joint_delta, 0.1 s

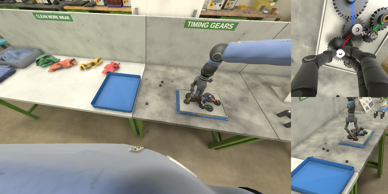R joints 103 34 -118 108 -67 3 -43, 720 -170 75, 0 0 -100, -90 -43 0, 14, tips 0 -19 176, 15 18 178, -15 17 178. Torso joints 715. Base. Camera 125 21 712, 55 21 -81, 35 -93 0

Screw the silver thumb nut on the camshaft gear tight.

R486504517498484490726486t500530485i500477490m500477490 T504 B500500500
